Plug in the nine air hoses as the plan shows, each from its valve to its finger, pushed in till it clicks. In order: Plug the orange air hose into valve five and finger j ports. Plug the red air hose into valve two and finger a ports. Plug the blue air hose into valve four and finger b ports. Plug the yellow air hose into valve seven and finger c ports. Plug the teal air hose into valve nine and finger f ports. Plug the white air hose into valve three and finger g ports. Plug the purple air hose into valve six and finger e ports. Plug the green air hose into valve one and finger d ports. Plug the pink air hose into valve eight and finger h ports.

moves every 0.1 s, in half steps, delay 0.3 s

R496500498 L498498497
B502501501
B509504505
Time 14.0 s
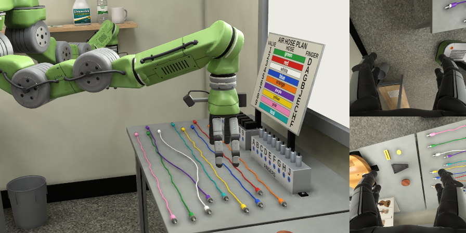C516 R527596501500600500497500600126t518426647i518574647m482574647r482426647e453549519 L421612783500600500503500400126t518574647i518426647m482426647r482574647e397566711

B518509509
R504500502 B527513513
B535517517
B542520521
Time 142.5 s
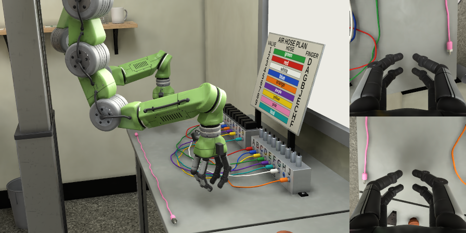C516 R521642552500600501587499550019t518482647i518517647m482518646r482482646e448591574 L482642722500600500400500509019t518517647i518482647m482482647r482518647e420581676

R489510483498516501500 L485510496499484503500
R494506495 L494506499
hold
R498500501500500500500
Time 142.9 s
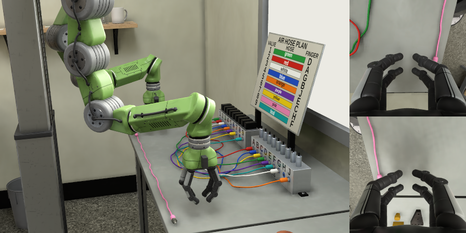C516 R514645541500600500597500524019t518482647i518517647m482518646r482482646e445592574 L472645720501600500402501481019t518517647i518482647m482482647r482518647e413582670

hold
hold
hold
hold
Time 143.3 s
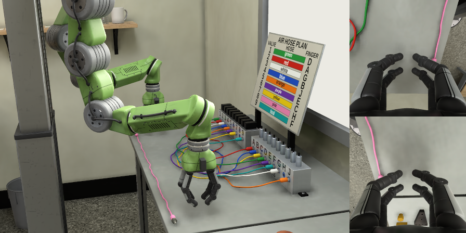C516 R513646540500600500598500522019t518482647i518517647m482518646r482482646e445592574 L472646719499600500402499479019t518517647i518482647m482482647r482518647e413582670

R498498501 L498500501
R499498503
L498500501
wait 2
B496500500
B484500500
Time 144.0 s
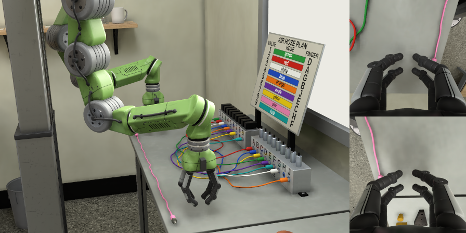C516 R513646540500600500598500522019t518482647i518517647m482518646r482482646e445592575 L472646720499600500402499479019t518517647i518482647m482482647r482518647e413582670

B469500500
B459500500
B458500501
B467500501
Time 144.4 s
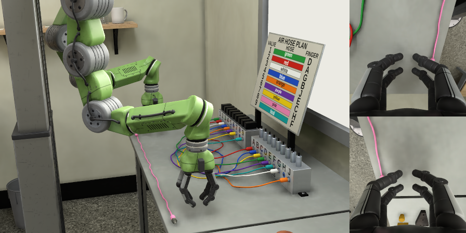C516 R510647540499600500598501522019t518482647i518517647m482518646r482482646e442592574 L469647719499600499402499479019t518517647i518482647m482482647r482518647e411582670

B483500500
hold
hold
L515506504
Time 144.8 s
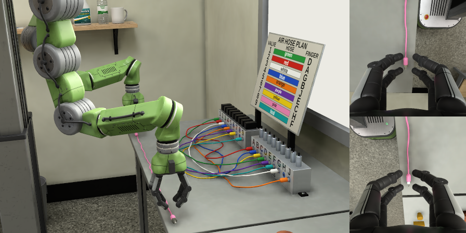C516 R492645535501600500598499522019t518482647i518517647m482518646r482482646e426592570 L450645715501600500402501478019t518517647i518482647m482482647r482518647e395582666

hold
hold
hold
hold
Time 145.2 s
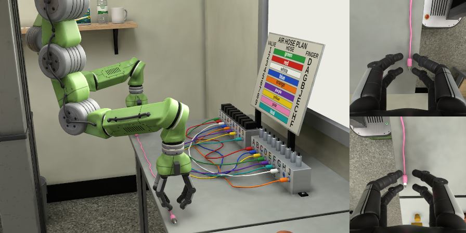C516 R496647536499600500598501522019t518482647i518517647m482518646r482482646e426592570 L455647716499600499402499479019t518517647i518482647m482482647r482518647e395582666

hold
L506502501500500500500
hold
R500502500 L500502500
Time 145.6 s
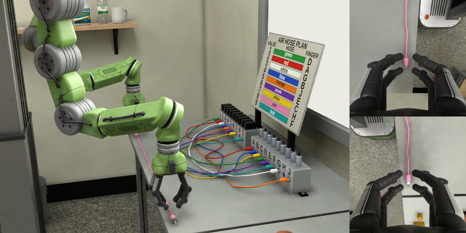C516 R493646536500600500598500522019t518482647i518517647m482518646r482482646e425592570 L452646715500600500402500478019t518517647i518482647m482482647r482518647e394582666

R496504501 L500506500
R496510501 L500512500
R497520502 L502520499
R501528502 L503528501
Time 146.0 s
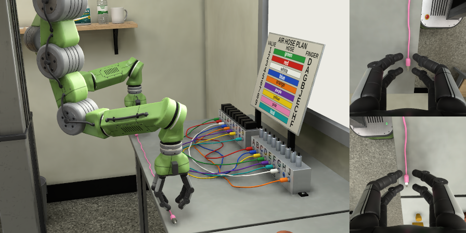C516 R495647536500600500598500522019t518482647i518517647m482518646r482482646e426592570 L453646715500600500402500478019t518517647i518482647m482482647r482518647e394582666

R501532502 L503532501
R500530500 L500530500
R499524498 L499524498
R497516499 L497516499
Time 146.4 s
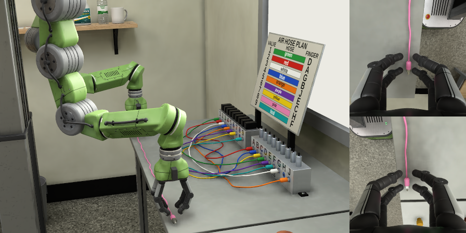C516 R494651536500600500598500522019t518482647i518517647m482518646r482482646e426592570 L454651715500600500402499479019t518517647i518482647m482482647r482518647e395584666

R496510501 L496512498
Rt500504500i500496500m500497500r500503500 Lt500495500i500505500m500504500r500495500
R496510501m500496500 L497512499m500505500
Rt500504500r500504500 L497512499t500495500
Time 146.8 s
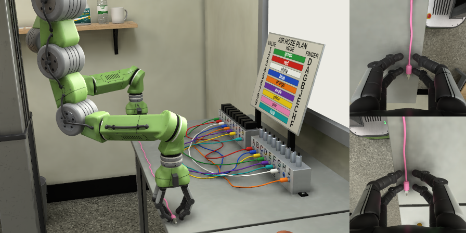C516 R495655536500600500598500522019t518482646i518517646m482518646r482482646e426592570 L454655715500600500402500478018t518517647i518483647m482483647r482517646e395584667

Rt500504500i500496500m500496500 Lt500496500i500504500m500505500r500495500
Rt500504501i500496501m500496501r500504501 Lt500494497i500509496m500509496r500491496
Lt500486493i500520490m500521490r500479490
Rt500501500i500498500m500499500r500501500 Lt500480489i500528483m500530483r500470483
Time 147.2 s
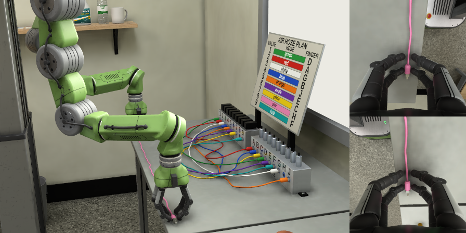C516 R494655536500600500598500522012t518485646i518514646m482515646r482485646e426592570 L454655715500600500402500479010t518513647i518487646m482486646r482514646e395585667

Rt500509496i500487494m500487494r500514494 Lt500482491i500526485m500530484r500470484
Rt500516491i500477487m500477487r500524487 Li500525486
Rt500517490i500476485m500473485r500527485 Lt500483491
Rt500518490i500475485m500470484r500530484
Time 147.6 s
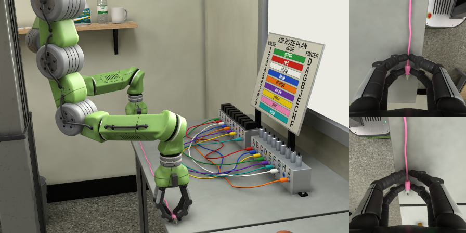C516 R494655536500600500598500522006t518488647i518510647m482513647r482486647e426592570 L454656715500600500402500478000t518508644i518494644m482488645r482511645e395585667

Li500524485
hold
hold
hold
hold
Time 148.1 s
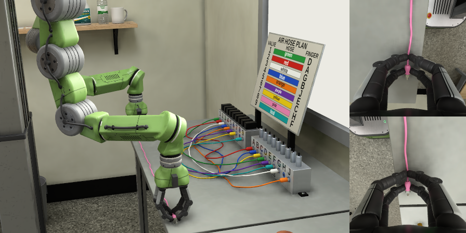C516 R494656536500600499598500522000t518493644i518504644m482511645r482488645e425592570 L454656715500600500402500478000t518507644i518494644m482489645r482511645e395585667

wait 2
R497498502 L498498497
R498486504501498502500 L498486497
R503462505501492502500r500530484 L505462494500508500500
R510440508500482500500 L514442488500518500500
R519432516500468500500m500470483 L526432475500532500500
R528432527501456502500 L541432465500544500500
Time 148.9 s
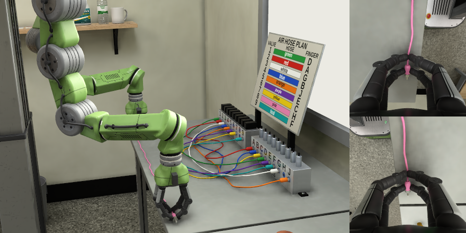C516 R494654536500600500597500523000t518493644i518504644m482511645r482488645e425592570 L454654715500600500402500479000t518507644i518494644m482488645r482511645e395585666

R539440536501450502500 L557440452498550501500
R547450540500448500500 L568450444498552501500
R549464544500448500500 L573464440498552501500
R549474544503450501500 L573476440497550499500
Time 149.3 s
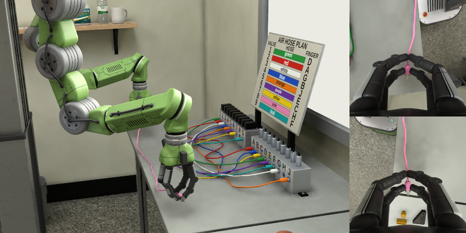C516 R499639541500600499588500547000t518493644i518504644m482511646r482488645e428591569 L461640709500600501400500505000t518507644i518494644m482488645r482511645e395582667

R549484544503450501500 L573486440499550498500
R549492544502448499500 L572492439499552498500
R548498545500448500500 L572498439499552498500
R547500543500448500500 L572500439499552498500
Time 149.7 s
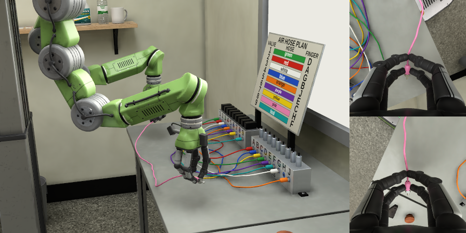C516 R510633550499600500565501576000t518493644i518504644m482511646r482488645e437589568 L477633696499600500409499541000t519507644i518494644m482488645r482511645e403579671

R548504542501450497500 L572504439499550498500
R548508545502450499500 L572510439497550499500
R547512543502448499500 L568514444499552498500
R542516539501450497500 L561516448499550498500
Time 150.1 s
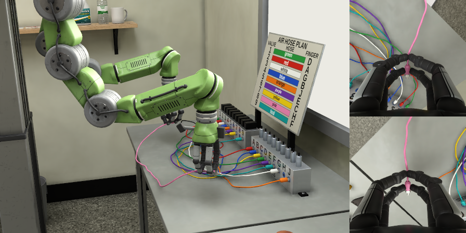C516 R521633559499600499531501595000t518493644i518504644m482511646r482488645e446586569 L493632683499600501431499573000t519507644i518494644m482488645r482511645e415578672

R533514531501454497500 L549516459499546498500
R522512521502460499500 L536512471499540498500
R511506512502474499500 L518508483498526497500
R502502506499488498500 L505502494498512497500
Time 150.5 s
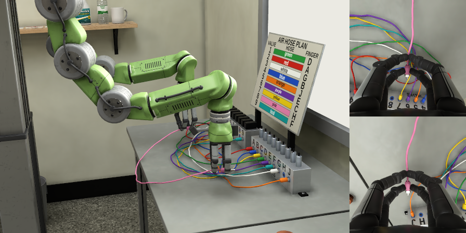C516 R531636568499600499494501600000t518493644i518504643m482511646r482488645e454584571 L507636671499600501462499593000t519507644i518495644m482488645r482511645e429575670

L499500498499504498500
hold
hold
hold
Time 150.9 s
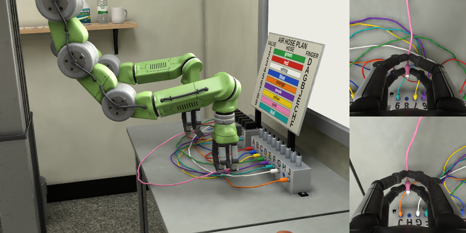C516 R534637570500600499478501597000t518493644i518504643m482511646r482488645e457583572 L511637668500600500478500598000t519507644i518495644m482488645r482511645e434574668

hold
hold
R496496501 L496498501
L494498502
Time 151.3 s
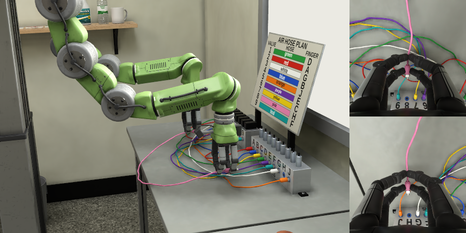C516 R534637570500600499478501597000t518493644i518504643m482511646r482488645e457583572 L511637668500600500478500598000t519507644i518495644m482488645r482511645e434574668

hold
hold
hold
B503500500
B512500500
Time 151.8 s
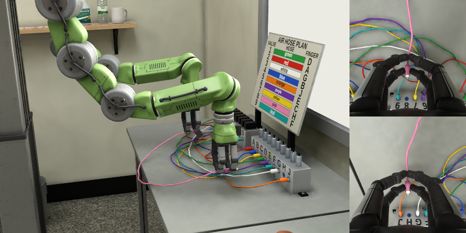C516 R533637570500600499478501598000t518493644i518504643m482511646r482488645e456583572 L511637668500600500478500598000t519507644i518495644m482488645r482511645e433574668

B525500500
B535500500
R509506503501500502500 L509506503 B538500500
B534500500
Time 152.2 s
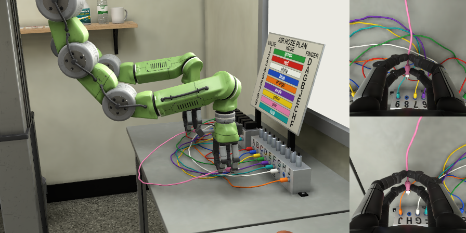C516 R535637571500600499478501598000t518493644i518504643m482511646r482488645e458583572 L513637668501600500478500598000t519507644i518495644m482488645r482511645e435574669

B525500500
B512500500
hold
hold
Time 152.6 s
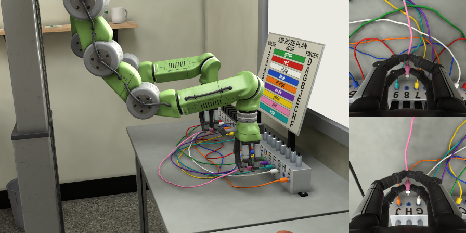C516 R553638575499600500478500598000t518493644i518504643m482511646r482488645e473583576 L530638673499600500478500598000t519507644i518495644m482488645r482511645e450574672

hold
hold
hold
hold
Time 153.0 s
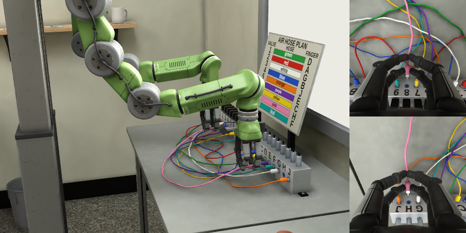C516 R551637574500600500478500598000t518493644i518504643m482511646r482488645e475583576 L529637672501600500478500598000t519507644i518495644m482488645r482511645e452575673

hold
hold
hold
hold
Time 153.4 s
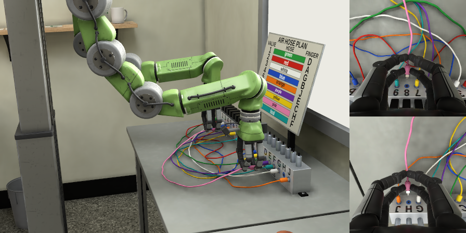C516 R553638575499600500478500598000t518493644i518504643m482511646r482488645e476583576 L531638673500600500478500598000t519507644i518495644m482488645r482511645e453574673

hold
hold
R508500504 L508500504
R515500504 L515500504
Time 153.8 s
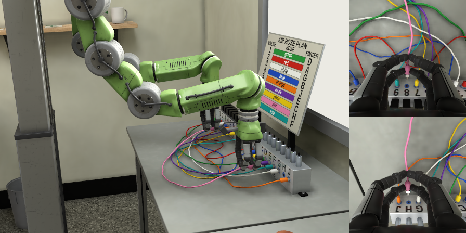C516 R552637575500600500478500598000t518493644i518504643m482511646r482488645e475583576 L529637672500600500478500598000t519507644i518495644m482488645r482511645e452574673

R529506507 L532506507
R544514511 L546514510
R550526512 L551526511
R548534510 L547534512
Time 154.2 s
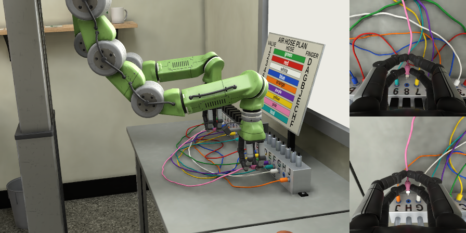C516 R555638575500600500478500598000t518493644i518504643m482511646r482488645e477582577 L533638673500600500478500598000t519507644i518495644m482488645r482511645e454574673

R534532508 L533532509
R519522506 L519524506
R507512503 L507512503
L501504502
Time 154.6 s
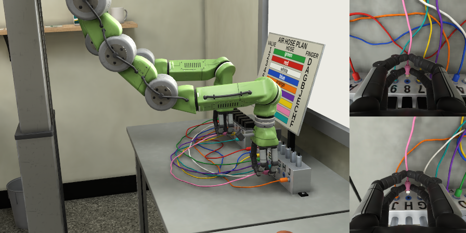C516 R566644578499600500478500597000t518493644i518504643m482511646r482488645e487577577 L543644675499600500478500598000t519507644i518495644m482488645r482511645e465570674

hold
R498500501
hold
hold
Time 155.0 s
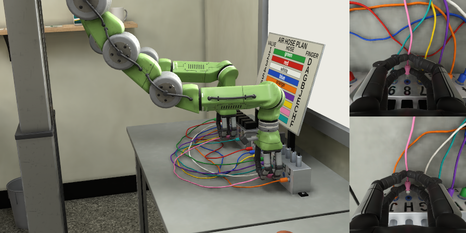C516 R567647578500600500478500598000t518493644i518504643m482511646r482488645e491575578 L545647676500600500478500598000t519507644i518495644m482488645r482511645e469569674

hold
hold
R496496501
hold
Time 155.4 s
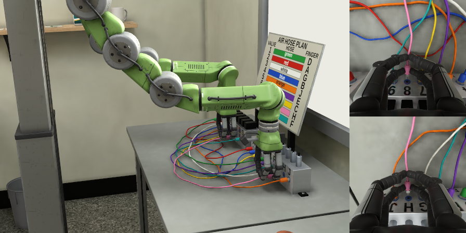C516 R568647578500600500478500598000t518493644i518504643m482511646r482488645e491575578 L545647676500600500478500598000t519507644i518495644m482488645r482511645e469569674

R498496501
hold
hold
hold
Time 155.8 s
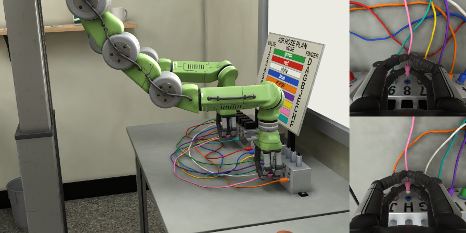C516 R568647578500600500478500598000t518493644i518504643m482511646r482488645e491575578 L545647676500600500478500598000t519507644i518495644m482488645r482511645e469569674

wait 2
R499498503 L499498503
R502500503501500497500 L502498503
R504498502 L505500504
R506498501 L507500503
R508498502 L507498503
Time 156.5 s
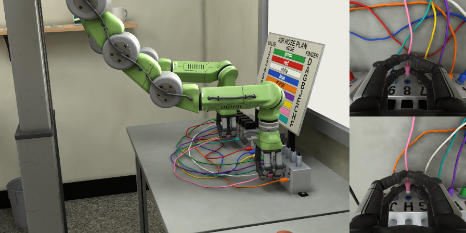C516 R568647578500600500478500598000t518493644i518504643m482511646r482488645e491575578 L545647676500600500478500598000t519507644i518495644m482488645r482511645e469569674

R507498503 L507498503
R507496503 L507498503
R507496503 L507496503
R508496504 L507498503
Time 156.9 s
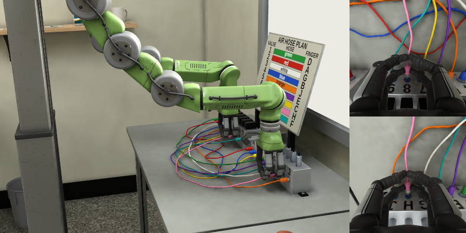C516 R570647579501600500478500598000t518493644i518504643m482511646r482488645e492574578 L547647676500600500478500598000t519507644i518495644m482488645r482511645e471568675

R509498503 L509496503
R512496504 L512496504
R515496504 L515496504
R518496505 L518496505
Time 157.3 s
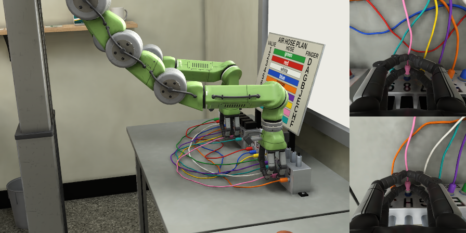C516 R571647579501600500478500598000t518493644i518504643m482511646r482488645e494573578 L549647677500600500478500598000t519507644i518495644m482488645r482511645e474566675

R518494505 L518496505
R521494505 L521494505
R523494506 L525492507
R528492505 L527494508
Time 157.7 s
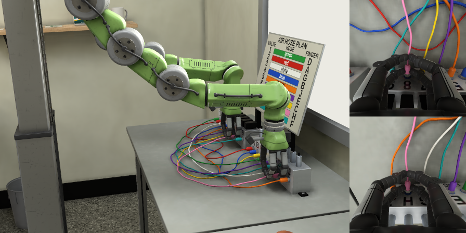C516 R573647580500600500478500598000t518493644i518504643m482511646r482488646e497570578 L550647677499600500478500597000t519507644i518495644m482488645r482511645e476564675

R523494506 L527494508
Rr500530483 Lm500530483r500470483
R517492503 L516492506
R514494503 L513494505
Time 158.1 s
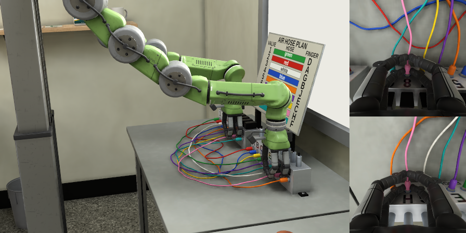C516 R574647580500600500478500598000t518493644i518504643m482511645r482488646e500568578 L551647677499600500478500597000t519507644i518495644m482489645r482511645e479562675

R508494502 L509494503
R506494501 L504496502
R503494501 L504496502
hold
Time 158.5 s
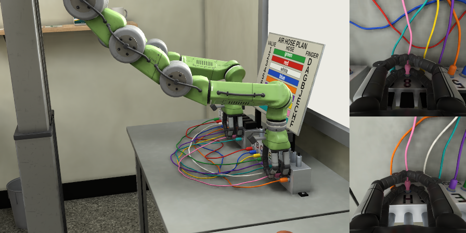C516 R574647580500600500478500598000t518493644i518504643m482511645r482488646e499568578 L551647677499600500478500597000t519507644i518495644m482489645r482511645e479562675

hold
R503494501t500517491m500471483 L502496503i500523486m500529484r500471484
R501494502t500510495i500487492m500480490r500521490 L499496503t500490495i500514492m500521490r500479490
R500494500t500498500i500503500m500495498r500505498 L498494501t500502500i500499500m500505498r500495498
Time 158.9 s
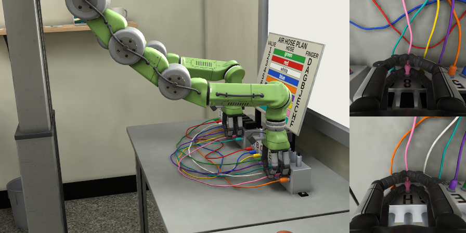C516 R574647580500600500478500598000t518493644i518504643m482511645r482488646e498570578 L551647677499600500478500597000t519507644i518495644m482489645r482511645e477564675

R497490499t500491502i500513503m500506501r500495501 L498492501t500509502i500489503m500495501r500505501
R496482501t500489502i500515503m500507501r500494501 L496484501t500511502i500487503m500494501r500507501
R494472499t500491502i500513503m500507501r500494501 L493472500i500487503m500494501
R487456499t500497500i500506501m500504500r500496500 L487456499t500504501i500494501
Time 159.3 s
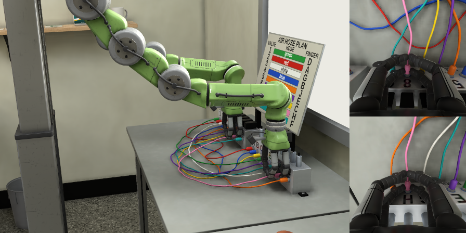C516 R574647580500600500478500598000t518492644i518504643m482512646r482488646e497570578 L551647677500600500478500598000t519508645i518494644m482488646r482512646e476565675

R478442496t500500501i500501500m500501500r500499500 L479440497t500500501i500499500m500499500r500501500
R467432494t500501500i500499500m500499500 L464432498t500499500
R452432490 L450434498
R436446488 L433448498
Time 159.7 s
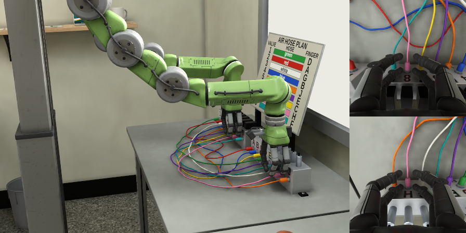C516 R573641580501600500478500598021t518482646i518518646m482518647r482482647e495572578 L551642677500600500478500598021t519518647i518482647m482482647r482518647e474565675

R424462484499500503500 L421464498
R415482483 L414482498
R413494482 L410494499
R412500481 L407500498
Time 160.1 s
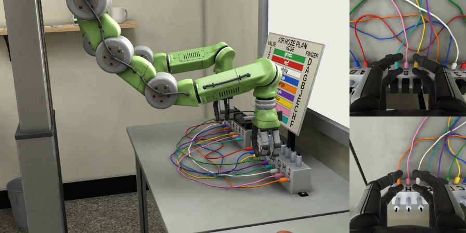C516 R564628577502600500478500598019t518483647i518518646m482518647r482482647e486577577 L541628676501600500478500598019t519517647i518482647m482482647r482518647e463568674

R412502481e462514497 L408502497e418510498
R417502482e434518496 L416502497
R427502485 L426502498
R444502490 L443502498
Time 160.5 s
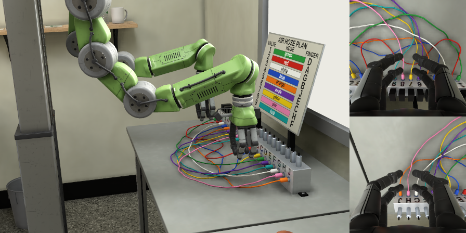C516 R546626574502600500478500598019t518483646i518517646m482518647r482482647e470583576 L522626676501600500478500598019t519517647i518482647m482482647r482518647e445573674

R463500492 L461502500
R481500496 L481500501
L491502501
hold
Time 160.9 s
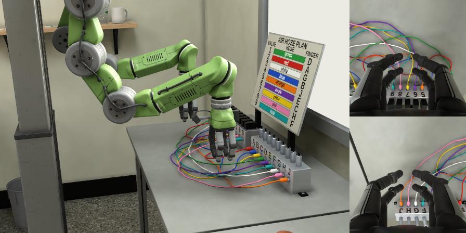C516 R531626570501600500478500597019t518483646i518517646m482518647r482482647e457586576 L507626675501600500478500598019t519517647i518482647m482482647r482518647e430574674

hold
L497498499
hold
hold
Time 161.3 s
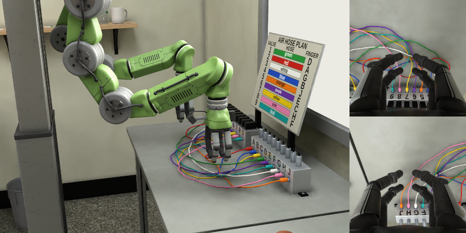C516 R529626570501600500478500598019t518483646i518517646m482518647r482482647e455586576 L505626676500600500478500598019t519517647i518482647m482482647r482518647e428574674

hold
hold
hold
hold
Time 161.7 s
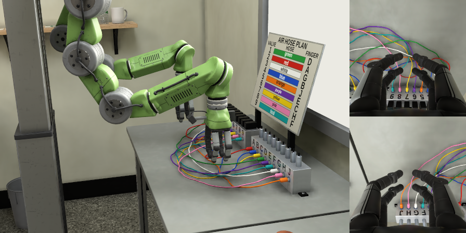C516 R529626570501600500478500598019t518483646i518517646m482518647r482482647e455586576 L505626675500600500478500598019t519517647i518482647m482482647r482518647e428574674

hold
hold
hold
hold
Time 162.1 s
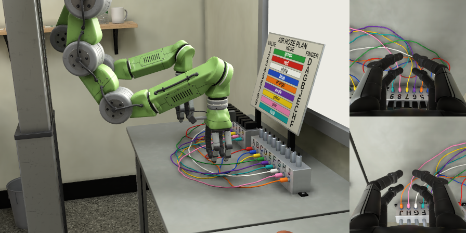C516 R529626570501600500478500598019t518483646i518517646m482518647r482482647e455586576 L505626675500600500478500598019t519517647i518482647m482482647r482518647e428574674

hold
hold
hold
hold
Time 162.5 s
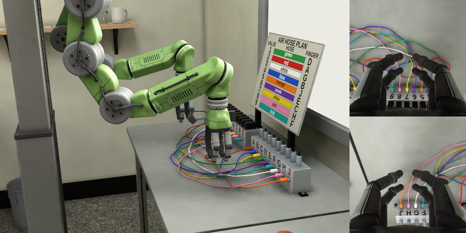C516 R529626570501600500478500598019t518483646i518517646m482518647r482482647e455586576 L505626675500600500478500598019t519517647i518482647m482482647r482518647e428574674

done
